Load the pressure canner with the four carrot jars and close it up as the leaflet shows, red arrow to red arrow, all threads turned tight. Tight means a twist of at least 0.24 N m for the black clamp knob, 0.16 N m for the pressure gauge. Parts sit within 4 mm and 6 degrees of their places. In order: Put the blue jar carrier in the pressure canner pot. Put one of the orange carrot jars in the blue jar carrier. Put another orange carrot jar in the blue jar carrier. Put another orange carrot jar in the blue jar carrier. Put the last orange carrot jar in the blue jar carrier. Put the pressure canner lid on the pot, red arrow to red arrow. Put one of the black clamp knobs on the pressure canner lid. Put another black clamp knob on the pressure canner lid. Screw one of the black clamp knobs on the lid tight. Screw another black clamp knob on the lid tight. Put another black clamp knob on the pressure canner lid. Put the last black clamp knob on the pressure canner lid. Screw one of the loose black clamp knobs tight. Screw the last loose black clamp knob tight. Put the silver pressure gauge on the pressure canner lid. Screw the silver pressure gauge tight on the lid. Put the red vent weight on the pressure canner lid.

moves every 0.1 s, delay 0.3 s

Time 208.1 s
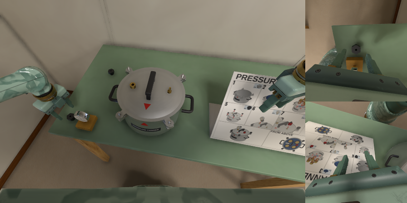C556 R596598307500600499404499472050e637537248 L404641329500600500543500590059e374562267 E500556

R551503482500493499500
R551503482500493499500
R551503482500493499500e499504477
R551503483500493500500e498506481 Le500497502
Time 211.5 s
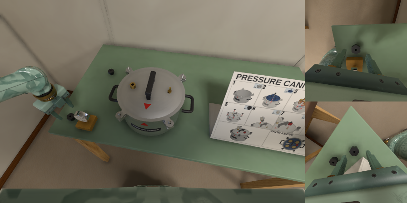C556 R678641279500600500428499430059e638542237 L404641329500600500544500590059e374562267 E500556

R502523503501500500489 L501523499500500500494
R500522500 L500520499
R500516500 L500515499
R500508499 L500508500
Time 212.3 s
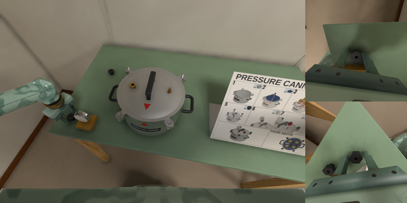C556 R679654280500600500428500430047e636550248 L404654328500600500543500590047e378568268 E500556

R500499500500500500460 L500500500500500500460
R500499499500500500490
R500500500500500500490
R500500500500500500490
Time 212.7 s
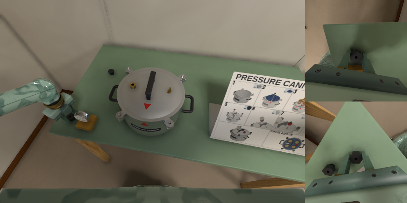C556 R679654281500600500428500430034e636550248 L404654328500600500543500590034e378568268 E500556

hold
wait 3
R499485499e505492485 L501485500
R500470500500499500500 L503470499500499500500
R501455500500496500500 L506456498500497500500
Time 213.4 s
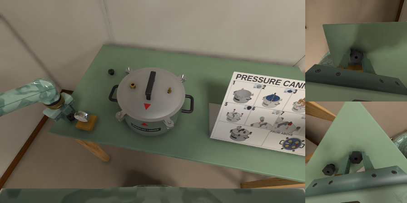C556 R679654281500600500428500430034e636551248 L404654329500600500543500590034e378568269 E500556

R499449500500493500500 L510449497499495500500
R499446500500491500500 L512446497499494500500
R500445500500491501500 L514445497500493500500
R500445499499491501500 L518447496500493499500
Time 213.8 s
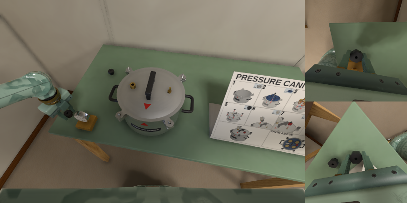C556 R679643281501600500430501428034e638544239 L406643328500600500542500591034e375563267 E500556

R498445500499490501500 L523450494499493499500e499480507
R495445503500489501500 L532455492499492500500
R490448505500487501500e499498488 L539462491499492500500
R481453510499483501500 L546473490499492500500
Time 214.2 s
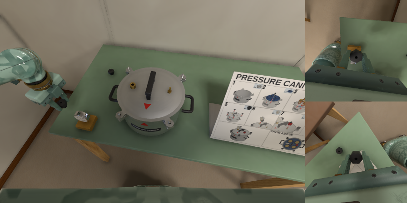C556 R679619281501600500440501420034e639537226 L412620327500600501533499594034e372554267 E500556

R471457516499480501500 L551481489499492500500
R462468520499478501500 L554489488499493500500
R456479523500476501500 L554494488500494499500
R451488525500476501500 L555497487500494499500
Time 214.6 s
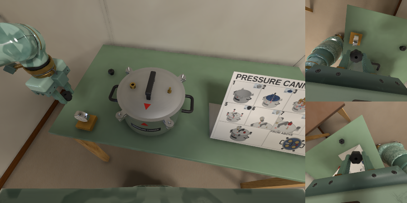C556 R674596283501600501457501410034e638535221 L428604323500600500521500598034e374548274 E500556

R449494526499476501500 L554499487500493499500
R449497526499476502500 L552505488500493500500
R449497526500476502500 L550512489500494500500
R450497526500477501500 L540515491500495499500
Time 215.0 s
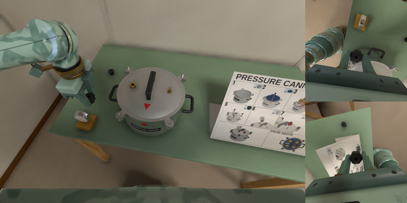C556 R657586292501600500489501401034e638534222 L451601318500600500512500599034e385547287 E500556

R450497526500477501500 L526513493500496499500
R449496525500477501500 L512508496
R450496525500477501500 L504502499
R450496525499477501500
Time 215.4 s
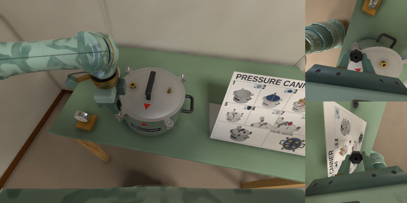C556 R635584304501600500524500403034e639535232 L472605313499600500503500600034e401549299 E500556

R451496525500478500500e491503541
R451496525500478500500e488501542
R451496525500477501500e485501542
R452496525500477501500
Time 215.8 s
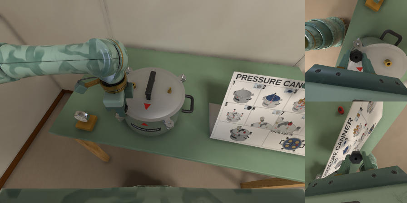C556 R614583315500600499556499417034e637538247 L475607312500600500501500600034e404550300 E500556

R452496525501478501500
R451496525501478500500e475499542
R451496525500478500500
R451496526500477500500
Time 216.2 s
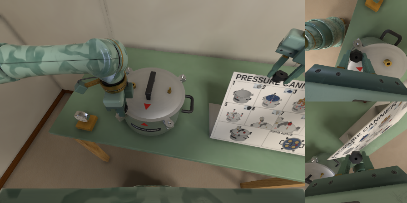C556 R593582326500600499581499441034e631539266 L475607312500600500501500600034e404550300 E500556

R451496525500477501500
R452496524501478501500
R452497525501477501500
R452502525501476500500
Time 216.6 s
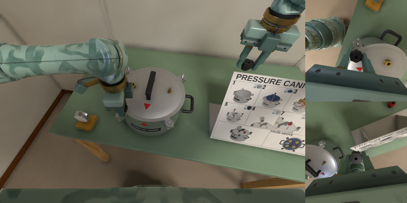C556 R572580337501600499596499471034e618538284 L475607312500600500501500600034e404550300 E500556

R453510524501476500500
R459524521501476501500
R468536517500477501500
R479546511500480500500
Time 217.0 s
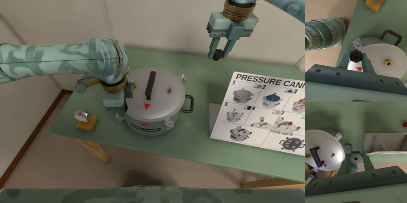C556 R551579348501600499600499506034e601540298 L475607312500600500501500600034e404550300 E500556

R489549506501484500500
R496542502501489501500
R501531500501493501500
R502516500501497500500
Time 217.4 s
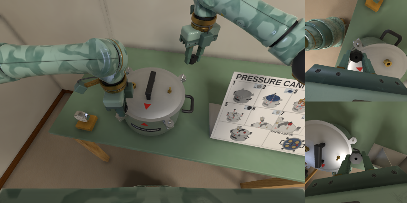C556 R537593356501600498592500538034e585551304 L475607312500600500501500600034e404550300 E500556

hold
R501501499
hold
hold
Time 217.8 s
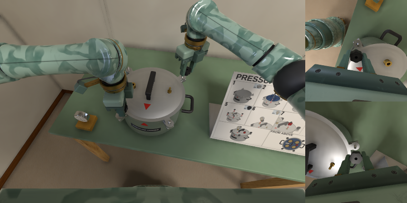C556 R535607356500600499587500550034e582561303 L475607312500600500501500600034e404550300 E500556

hold
R500499500
hold
hold
